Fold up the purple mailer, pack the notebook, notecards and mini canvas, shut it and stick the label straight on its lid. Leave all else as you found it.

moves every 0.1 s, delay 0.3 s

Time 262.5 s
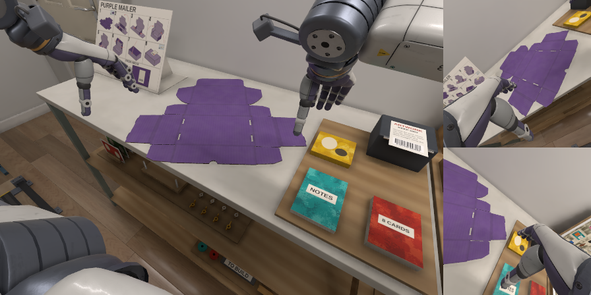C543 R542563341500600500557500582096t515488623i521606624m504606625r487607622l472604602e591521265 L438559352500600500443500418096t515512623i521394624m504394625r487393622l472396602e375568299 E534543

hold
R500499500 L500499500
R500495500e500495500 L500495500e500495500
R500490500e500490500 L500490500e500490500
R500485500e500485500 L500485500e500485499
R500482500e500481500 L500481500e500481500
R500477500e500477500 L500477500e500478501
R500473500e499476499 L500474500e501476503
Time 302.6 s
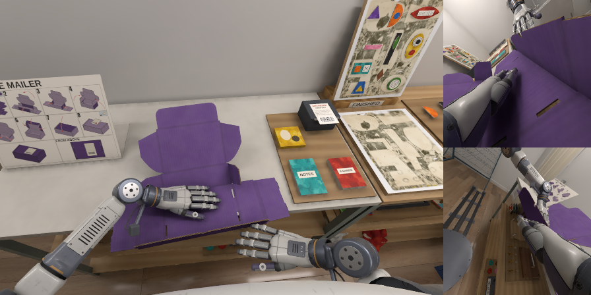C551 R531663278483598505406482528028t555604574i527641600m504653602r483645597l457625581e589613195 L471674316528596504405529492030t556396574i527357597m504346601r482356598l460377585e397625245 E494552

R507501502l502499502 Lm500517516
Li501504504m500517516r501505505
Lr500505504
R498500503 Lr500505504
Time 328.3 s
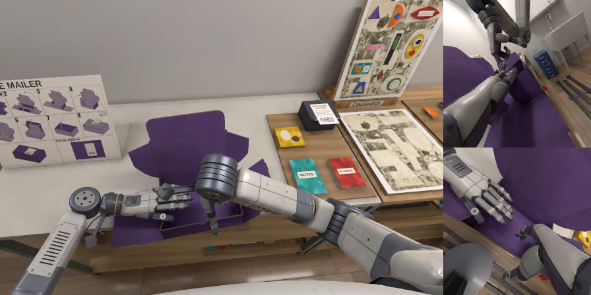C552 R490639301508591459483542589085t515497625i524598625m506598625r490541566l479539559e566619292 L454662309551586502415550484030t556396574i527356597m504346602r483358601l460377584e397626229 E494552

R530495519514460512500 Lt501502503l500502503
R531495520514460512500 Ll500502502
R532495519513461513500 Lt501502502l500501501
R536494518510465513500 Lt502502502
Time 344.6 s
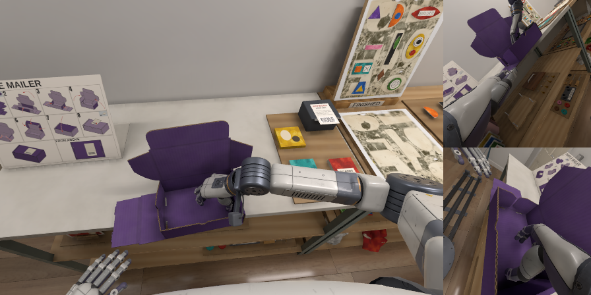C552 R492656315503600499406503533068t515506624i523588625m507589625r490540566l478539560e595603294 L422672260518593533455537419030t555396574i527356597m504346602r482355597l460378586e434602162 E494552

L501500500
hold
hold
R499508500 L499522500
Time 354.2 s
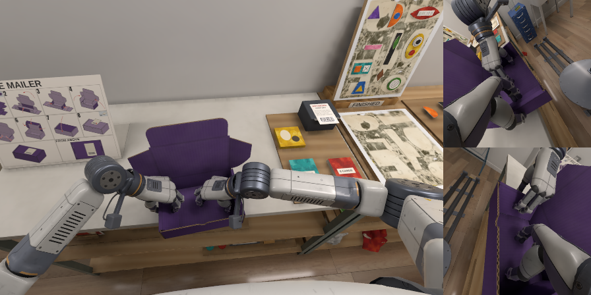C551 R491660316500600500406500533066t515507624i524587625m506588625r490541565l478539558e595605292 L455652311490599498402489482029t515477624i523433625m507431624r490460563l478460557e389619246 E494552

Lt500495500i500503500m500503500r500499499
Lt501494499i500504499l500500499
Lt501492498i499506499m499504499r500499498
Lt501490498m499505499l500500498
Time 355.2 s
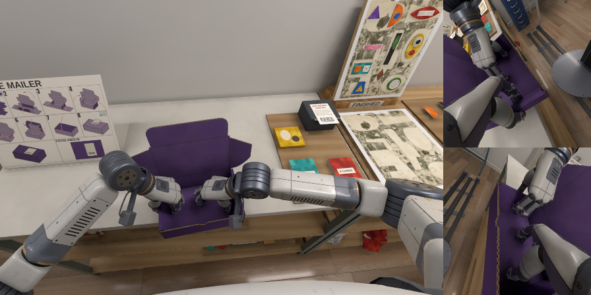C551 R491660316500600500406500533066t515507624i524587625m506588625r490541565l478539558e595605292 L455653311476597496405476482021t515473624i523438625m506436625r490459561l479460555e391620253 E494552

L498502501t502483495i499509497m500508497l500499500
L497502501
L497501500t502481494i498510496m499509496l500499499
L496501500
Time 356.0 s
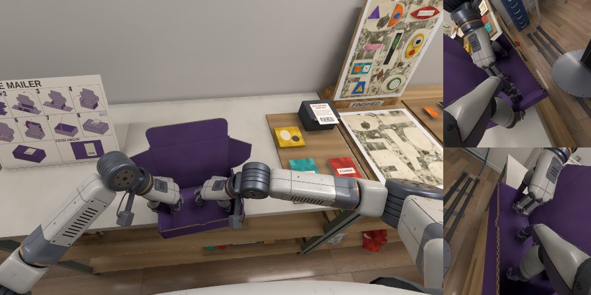C552 R491660316500600500406500533066t515507624i524588625m506588625r490541565l478539558e594605292 L454653310477597496405476482019t515471623i523437625m506436625r490459560l478459554e390619252 E494552

Lt502478492i498515495m500514494r500500499l500500499
hold
Lt502476491i498517494m499515493r500500499
hold
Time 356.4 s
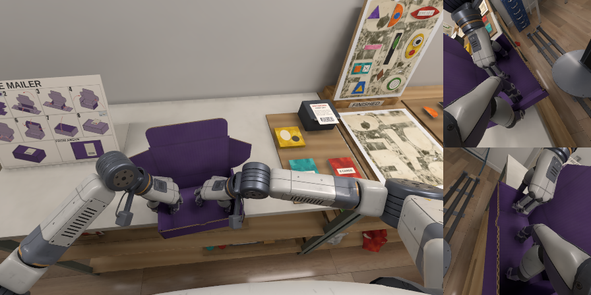C552 R491660316500600500406500533066t515507624i524588625m506588625r490541565l478539558e594605292 L454653311477597496404477482019t515470623i523437626m506435625r490458559l478459553e390619252 E494552

Lt503474490i497517493m499516493r500500499
hold
Lt503471488i497519493m499516493r499499499l501499499
hold
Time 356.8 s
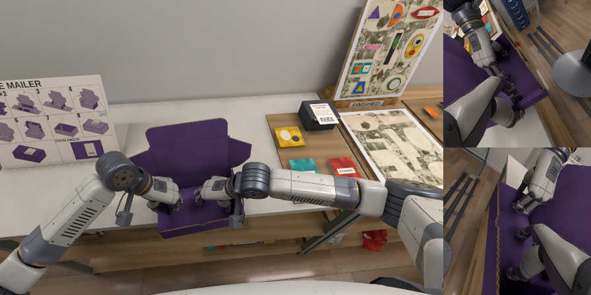C552 R491660316500600500406500533066t515507624i524588625m506588625r490541565l478539558e594605292 L454653311477597496405477482017t515469623i524438625m506436624r490458558l478459553e390619252 E494552

Lt503473488i498515495m499511496r500499499
Lt504471487i498516494m499512495r500500499l500500499
Lt504470486i498516493m499512495
Lt504469485i498517493m500513494r500500499
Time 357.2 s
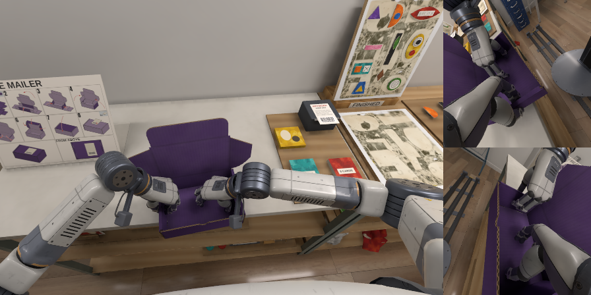C551 R491660316500600500406500533066t515507624i524587625m506588625r490541565l478539558e595605292 L453653310476597496405476482005t515464622i522445624m506444622r490457557l479458552e390619252 E494552

hold
hold
L500501501
hold
L499501501500500498500t502473488i499513494m496510495
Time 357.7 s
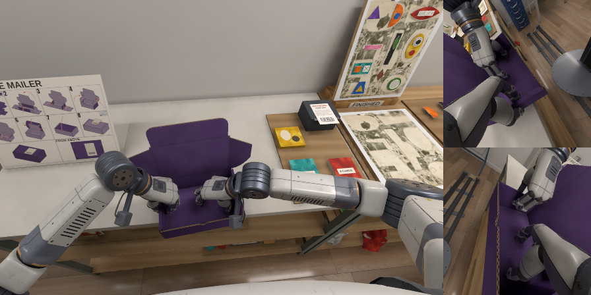C551 R491660316500600500406500533066t515507624i524587625m506588625r490541565l478539558e595605292 L453653311476597496405476482004t515465623i522446624m507445623r490457556l478458551e390619252 E494552

L498501501501500494500t501477491i499511496m497508497
L498501501502500490500t501480492i499509496m497506497
L498502501502500488500t501483494i498508497m499505498
L498504501501500491500t501484495i499508497m499504498
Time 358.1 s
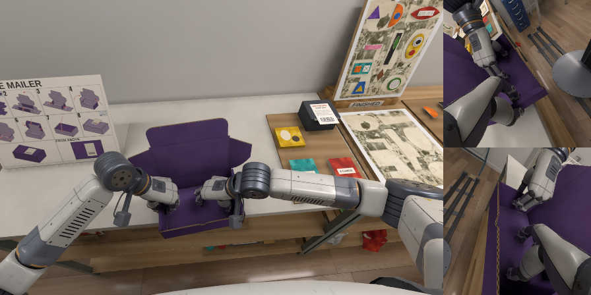C551 R491660316500600500406500533066t515507624i524587625m506588625r490541565l478539558e595605292 L453653310479598496404479482004t515465623i523446625m507446623r490457556l478458551e390619251 E494552

L499506501501500495500t501486495m500504498
L500509501t501487496i499507497
L500510501m500503499
L500512501t500487496i499506498
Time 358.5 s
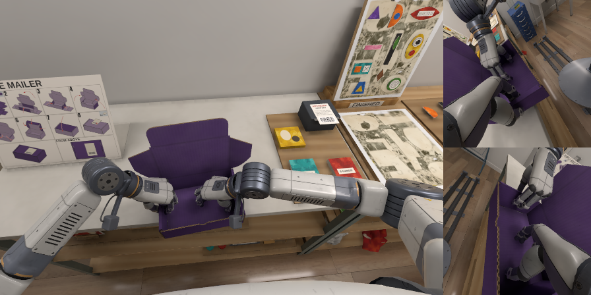C551 R491660316500600500406500533066t515507624i524587625m506588625r490541565l478539558e595605293 L453653311492600499402492481005t515465623i523446625m506445624r490457556l478458551e387618246 E494552

L499513501i499505498m500501500
L499513501t502486496m500503499
hold
hold
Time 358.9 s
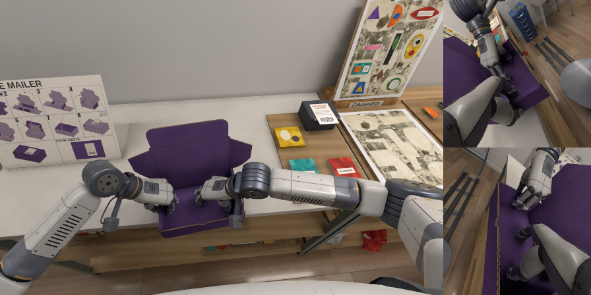C551 R491660316500600500406500533066t515507624i523588625m506588625r490541565l478539558e595605293 L454654311493600500402494481005t515466624i523447624m506446623r490457555l478458551e387618245 E494552

hold
R503495499 L499504501t502484494i499505498
R503478497 L500499501t502482494i499506498m500503498
R501463498t500498500r500499501l501500501e502485512 L500498501498500500500t502481494i499508498m500505498
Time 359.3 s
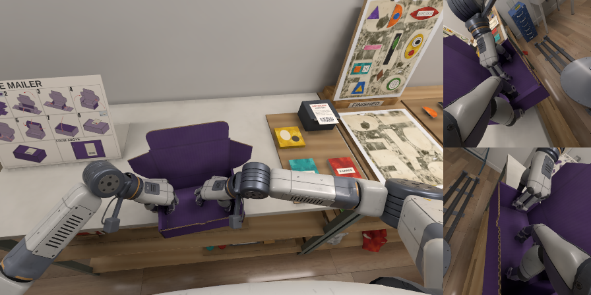C551 R491660316500600500406500533066t515507624i523588625m506588625r490541565l478539558e594605293 L454655311493600501402493482005t515467624i523447624m506447623r490457554l478458551e387619245 E494552

R500459497 Li499509497
R501459497t500499500r500500501 Lm499507497
R505461497500499500500l500500501 L500500502i498510496
R529472501500493500500 L502500516500502500500e510504514
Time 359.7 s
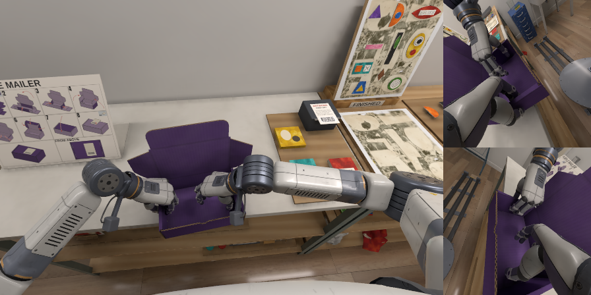C552 R492650314502600499406502533067t515506624i524588626m506588626r490540566l479539559e596602294 L454654310493600499402493482005t515466624i523446625m506446624r490457555l478458551e387618244 E494552

R555484506500488500500 L505500532500504500500
R570491511499486501500 L508500540500505500500
R571493514499487501500 L508500540500505500500
R568496520500488501500 L506500540500505500500
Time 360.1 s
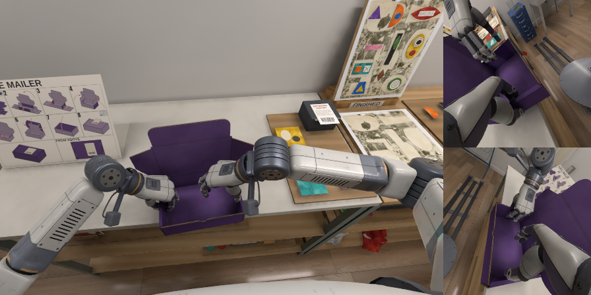C552 R497637314502600499405502530068t515505624i524588626m506588626r490540566l479539560e601594297 L454654313493600499402493483005t515466624i524447625m506446624r490457555l478458551e389619247 E494552

R565499525500490501500 L505500539500504500500
R565501529500492501500 L505500540500504500500
R565503530500492500500 L506501537500504500500
R566503531500492500500 L504501524
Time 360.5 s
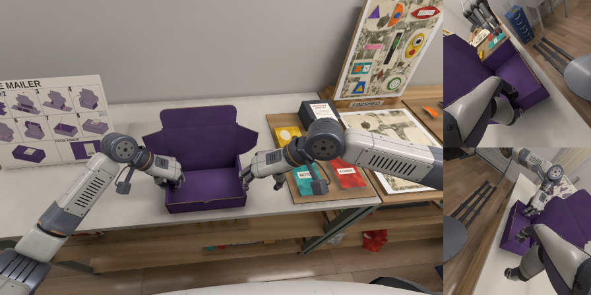C552 R529633320501600500400501510068t515505624i524588626m506588626r490540566l479539560e621578283 L457654331493600499401493491005t515466624i524447625m506447624r490457556l478458551e396619262 E494552

R563504529500492500500 L502501509500501500500
R555511525500493500500
R544520521500494500500e497503505 L499500499
R525527513
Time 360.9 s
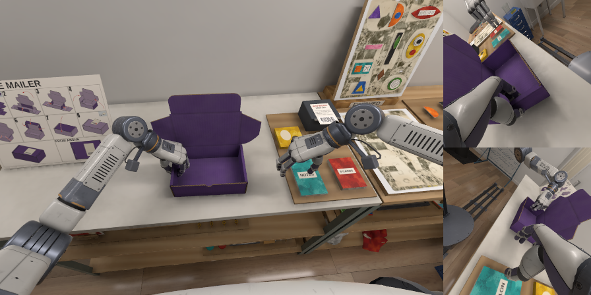C552 R556634332500600500400500499068t515505624i524588626m506588626r490540566l479539560e628571273 L459654343493600499400493495005t515466624i524447625m506447624r490457555l478458551e403616274 E494552

R510527505
R501518499
hold
hold
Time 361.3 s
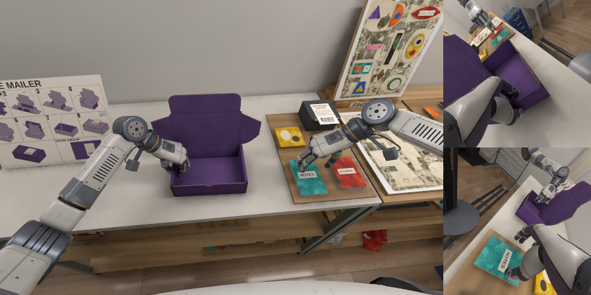C552 R572643340499600500400499492068t515505624i524588626m506588626r490540566l479539560e628572274 L459654344493600499400493495005t515466624i524447625m506447624r490457555l478458551e403616274 E494552

hold
hold
Li497510495m500506497
hold
L500500499
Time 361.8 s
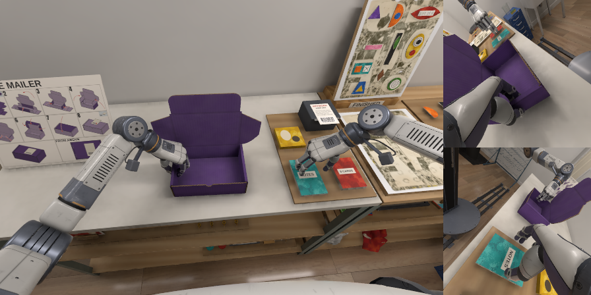C552 R572645339500600500400500492068t515505624i524588626m506588626r490540566l479539560e627574274 L459654344493600499400493495005t515466624i524447625m506447624r490457555l478458551e403616275 E494552

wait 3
Rt500499500i500503499m500501499
Rt500489500i500514497m500508499r500499504l500499501
Rt499476496i499525492m499519496r498509528l500499515
Rt500466488i498533486m498529491r494542547l497519540
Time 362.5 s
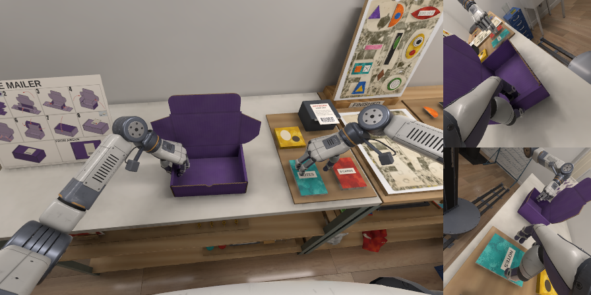C552 R572645339500600500400500492068t515505624i524588626m506588626r490540566l479539560e627574274 L459654343493600499400493495005t515466624i523447624m506447624r490457555l478458551e403616274 E494552

Rt503470483i498529484m498534484r496579537l492562539
Rt502481486r497576513l489584509
Rt499492492r502548494l490566486
Rt499497496l498532480
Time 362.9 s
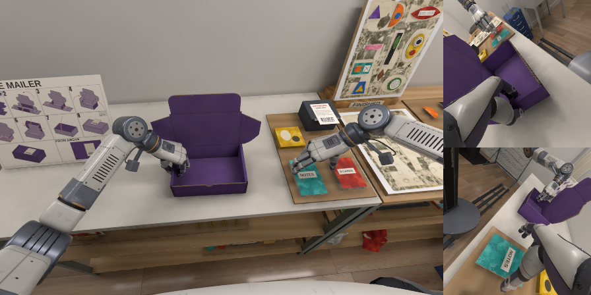C552 R572645339500600500400500492096t514477618i522618616m505611620r487560606l478544589e627574274 L459654343493600499400493495005t515466624i523447624m506447624r490457555l478458551e403616274 E494552

Rr502510494l501509491
Rt500507506i499488510m500488510r500492508l505492508 Lt501491497i499505498m500503498
Rt500512510r500491508 Lt500499500i500501500m500501500
Ri500487510m500488510r500489509l502489510 Lt500502500i500498500m500498500
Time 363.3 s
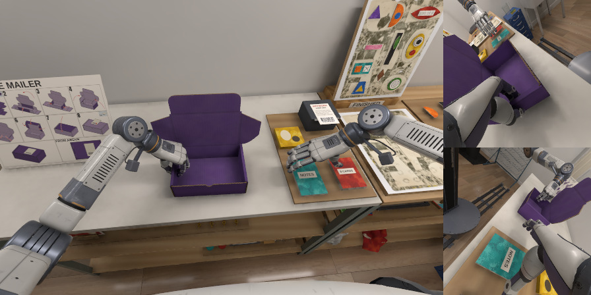C552 R572645339500600500400500492096t515464607i522630607m504630609r487624608l468623585e627574274 L459654343493600499400493495005t515466624i523447624m506447624r490457555l478458551e403616274 E494552

Rt500509506m500494504r500495504l501495504 Lt500504500i500496500m500496500
Rt500506503i500494504m500494503r500496503l500496503 Lt500509500i501488500m500487501r500501502l500501501
Rt500504502i500495503m500496502 Lt500510499i500486500m500487501r500503503l501503503
Rt500504502 Lt500505500r500502506l501502505
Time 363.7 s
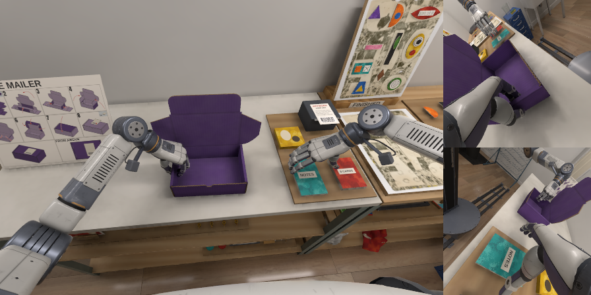C552 R572645339500600500400500492096t515475616i521617617m504618619r488617616l472613596e627574274 L459654343493600499400493495008t515469625i523445625m506445624r490457556l478458551e403616274 E494552

Rt500501501i500496502m500498501 Li500495501
Rt500508503i500492503m500495502 L500501500r500501505
Rt500499500i500501500m500500501 Lt500499500m500499500r500500505l500499503
Rt500499500m500501500 Lr500500506
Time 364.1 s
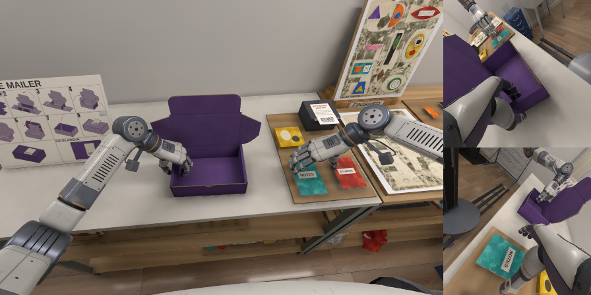C552 R572645339500600500400500492096t515480619i521612621m504613621r488613618l472610598e627574274 L459654343493600499400493495030t515477624i523432625m506433625r490459558l479461554e403616274 E494552

Rt500497499 Lr500500507l500500502
Ri500501499 L500495500r499500507l500500501
L500481500r499499508l500500501
L500467500
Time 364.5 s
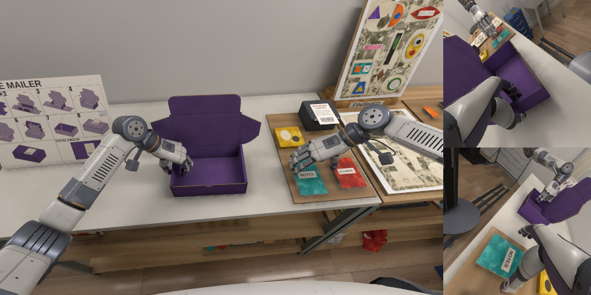C552 R572645339500600500400500492096t515482620i521611621m504612622r488613618l472610598e627574275 L459653344493600500400493495030t515476624i524431626m506431625r490460563l478460558e403616275 E494552

L500461500r500500499
L494466499500490496500r501500496l501501501
R500500500 L485475497499473488500
L477484494498460482500r500500498e484518454
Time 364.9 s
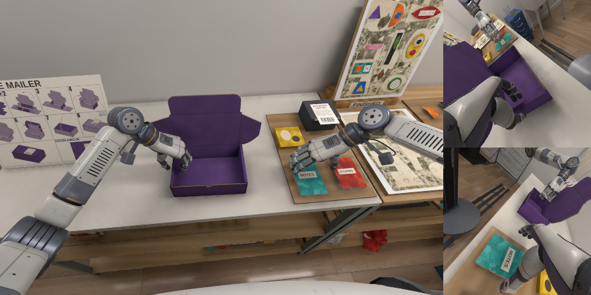C552 R572646339500600500400500492096t515482620i521611621m504612622r488613618l472610598e627574274 L459644343493600499400493495030t515476624i524431626m506431625r489459571l478460559e402614276 E494552

L474486493498455480500e488521445
L475486493498454480500e494521443
L476486492498453481500e501520443
L477486492499454481500e511521445
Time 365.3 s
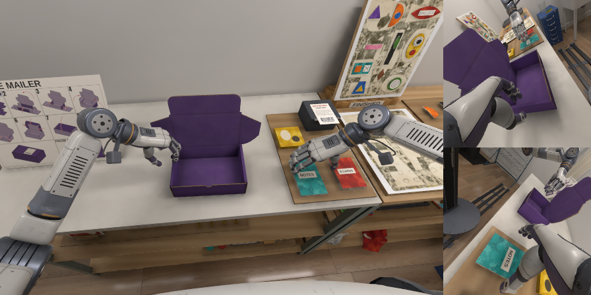C552 R572646339500600500400500492096t515482620i521612621m504612622r488613618l472610598e627574274 L453634342511599499411510456030t515476624i524431626m506431625r490460567l479461560e397616267 E494552

L478486492499454481500e524522450
L478486492498454481500e538524456
L478486491498454480500e551524464
L479487492499455481500e560522473
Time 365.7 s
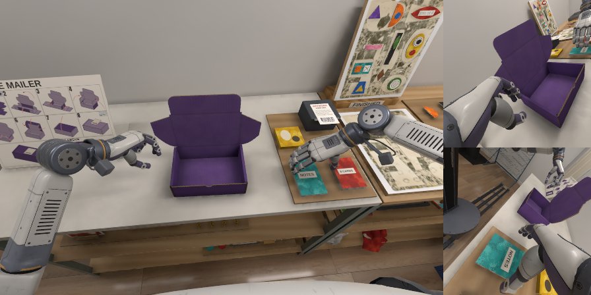C552 R572645339500600500400500492096t515482620i521612621m504612622r488613618l472610598e627574274 L444627339536592513462527411030t515476624i524431626m506431625r490460567l479461560e397625244 E494552

L479488492498454481500e548514480
L481488492498457482500e528506487
L485489493498463485500e512502495
L490492496499474489500e506501502
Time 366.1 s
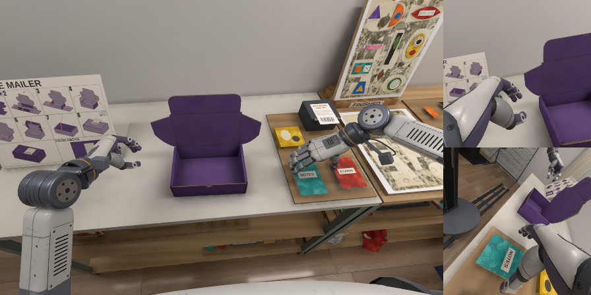C552 R572645339500600500400500492096t515482620i521612621m504612622r488613618l472610598e627574274 L435621337545581538532525409030t515476624i524431626m506431625r490460567l479461560e415634229 E494552

L495496499e503501503
L500500500500497499500e501501502
Le500500501
hold
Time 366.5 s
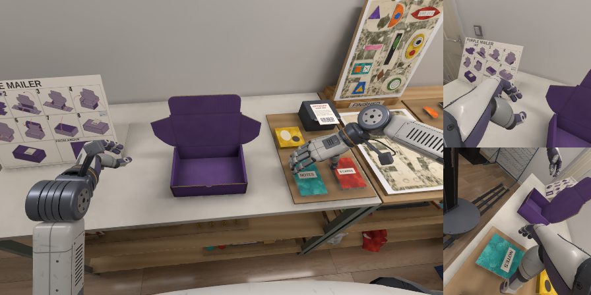C552 R572646339500600500400500492096t515482620i521612621m504612622r488613618l472610598e627574275 L429616335538573556573513433030t515476624i524431626m506431625r490460567l479461560e423636225 E494552

hold
hold
R500510501t500503501i500499501m500499500r500497502l500497502
R501520502t500507502i500497501m500498500
R501524502500499500500t500503502i500497502m500497502
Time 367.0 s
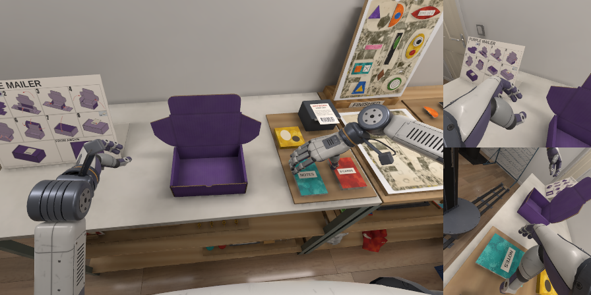C552 R572645339500600500400500492096t515482620i521612621m504612622r488613618l472610598e627574274 L429616335538573557574513434030t515476624i524431626m506431625r490460567l479461560e423636225 E494552

R500523502t500508502i500496501m500498501
R500520501t500516503i500492502m500495501r500499500
R500516500t500498499i500501500m500499500
R500509499i500503499
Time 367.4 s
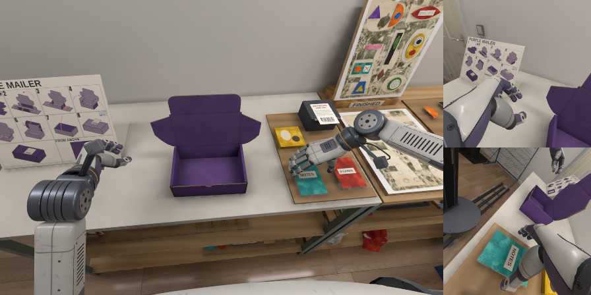C552 R572652340500600500400500492096t515486621i521609622m504611623r488611620l472607600e626577276 L429616335538573557574513434030t515476624i524431626m506431625r490460567l479461560e423636225 E494552

Ri500504499m500502500
Rt500496499
hold
hold
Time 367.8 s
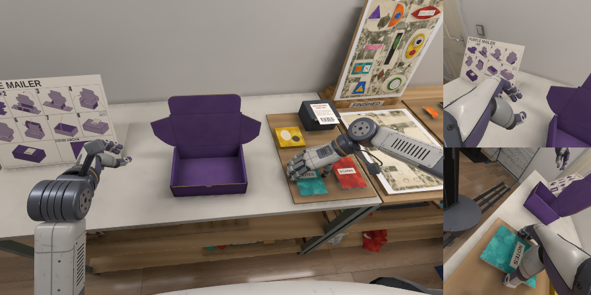C552 R572659340500600500400500491096t515489622i521608623m504608623r488610620l472607600e624580277 L429616335538573556574513434030t515476624i524431626m506431625r490460567l479461560e423636225 E494552

hold
Rt500504502i500496502m500496502r500495502l500496503
hold
Ri500496502m500496502
Rt500503501i500497501m500496500r500495500l500498501
Rt500503501m500495500l500498501
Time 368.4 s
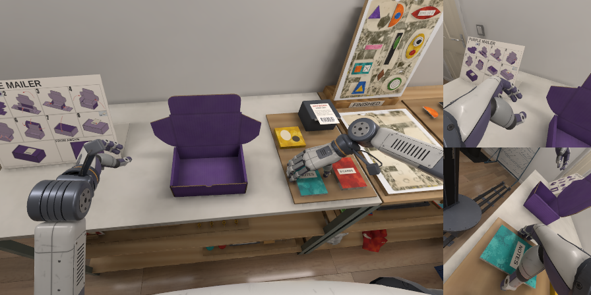C552 R572658340500600500400500491096t515486622i521607623m504608624r488607621l472606601e624580277 L429616335538573556574513434030t515476624i524431626m506431625r490460567l479461560e423636225 E494552

Ri500497501m500495500r500496500l500499501
Rt500502500i500493500m500495500r500495500
Rt500507500m500495500r500495500
Rt500506500i500495500m500495500r500496500
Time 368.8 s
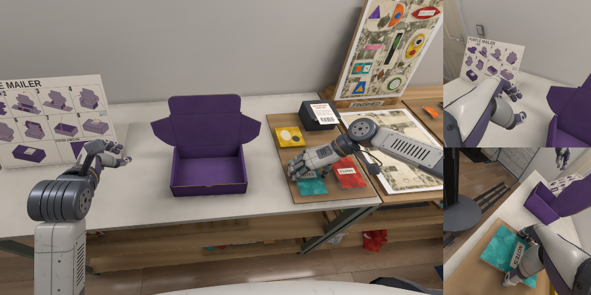C552 R572658340500600500400500491096t515490624i521603625m504603625r488602622l472602603e624580277 L429616335538573556574513434030t515476624i524431626m506431625r490460567l479461560e423636225 E494552

Ri500503500m500495500r500495500l500497501
Rt500500501m500495500r499500500
Rt499507501i500496500m500499500l500493503
Rt499517502i500490501m500498501r500499500l500493503
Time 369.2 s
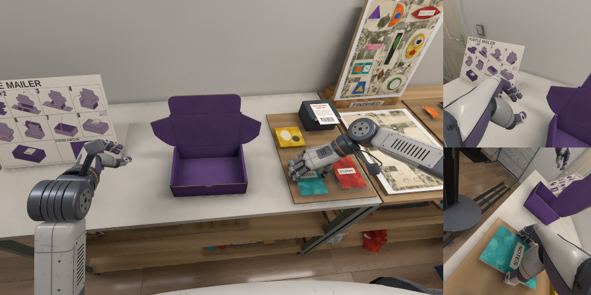C552 R572658340500600500400500491088t515495624i521597625m504598625r488597622l472602604e624580277 L429616335538573556574513434030t515476624i524431626m506431625r490460567l479461560e423636225 E494552

Rt500525501i500487501m500496500r501498500
Rt500525501i500488501m500494500r501496500
Rm500493500
Ri499487501
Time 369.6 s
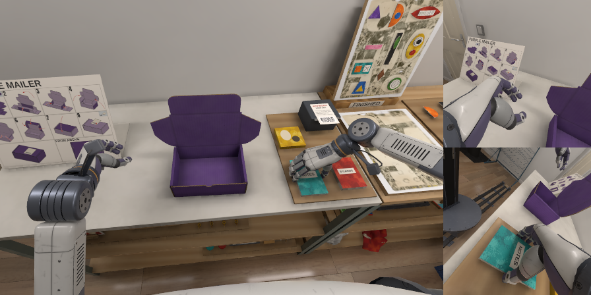C552 R572658340500600500400500491086t515496624i521597625m504597625r487597621l472594607e624580277 L429616335538573556574513434030t515476624i524431626m506431625r490460567l479461560e423636225 E494552

Rt500523501r500495501
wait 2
R500495501
R500486501
R500477501r500497500
R500473499 L499500500
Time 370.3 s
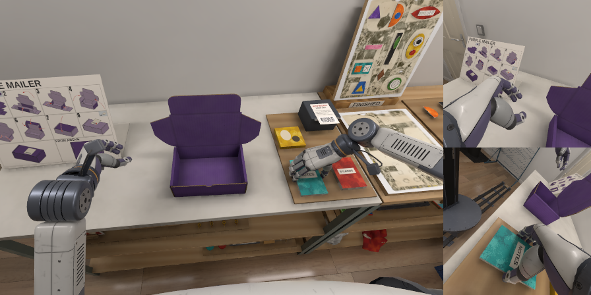C552 R572658340500600500400500491085t516497624i521597625m504597625r487597622l472593608e624580277 L429616335538573556574513434030t515476624i524431626m506431625r490460567l479461560e423636225 E494552

R492467499500506500500
R478457501500516500500
R465459501500525500500e508480494
R459474500499531500500e505487496
